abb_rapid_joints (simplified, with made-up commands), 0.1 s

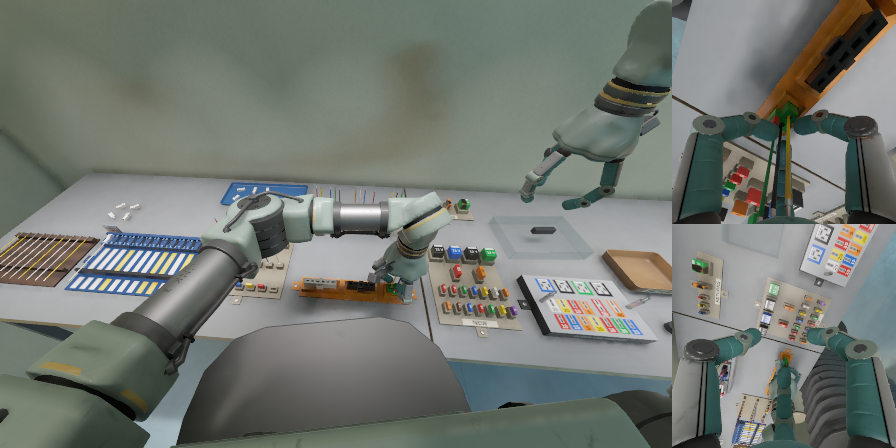R joints 137 70 -119 105 -116 127 10, 393 -426 289, 0 0 -100, -93 36 0, 58, tips 0 -37 146, 32 19 147, -32 18 147. L joints 75 -14 -89 85 -141 113 119, 357 -183 42, -2 -1 -100, 53 84 -2, 21, tips 0 20 132, 14 -7 125, -17 -10 133. Torso joints 314. Base. Camera 99 -9 568, 67 -6 -74, -9 -100 0
T_ROB_R: MoveAbsJ [137.4,69.7,-118.7,105.5,-116.5,127.5,9.7], v10, fine, tool0;
T_ROB_R: g_MoveTo 58.0;
T_ROB_R: Set_thumb [0.0,-37.1,146.4];
T_ROB_R: Set_index [32.3,18.9,146.7];
T_ROB_R: Set_middle [-31.5,18.4,146.6];
T_ROB_L: MoveAbsJ [75.2,-14.0,-89.1,85.4,-140.9,113.1,119.5], v10, fine, tool0;
T_ROB_L: g_MoveTo 20.9;
T_ROB_L: Set_thumb [0.0,19.9,132.1];
T_ROB_L: Set_index [13.8,-6.7,124.9];
T_ROB_L: Set_middle [-17.2,-10.1,132.5];
Set_torso [314.3];
Set_base [0.0,0.0,0.0];

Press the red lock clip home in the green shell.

T_ROB_R: MoveAbsJ [137.3,69.6,-118.7,105.1,-116.4,127.5,9.4], v20, fine, tool0;
T_ROB_R: Set_thumb [0.0,-37.2,146.3];
T_ROB_R: Set_index [32.1,18.8,146.7];
T_ROB_R: Set_middle [-31.4,17.8,146.1];
T_ROB_L: MoveAbsJ [75.5,-13.9,-89.6,85.2,-141.4,113.0,119.6], v50, fine, tool0;
T_ROB_L: g_MoveTo 30.2;
T_ROB_L: Set_thumb [0.0,19.5,132.3];
T_ROB_L: Set_index [24.7,-15.2,142.1];
T_ROB_L: Set_middle [-16.8,-9.8,133.0];
Set_base [0.1,0.1,0.0];
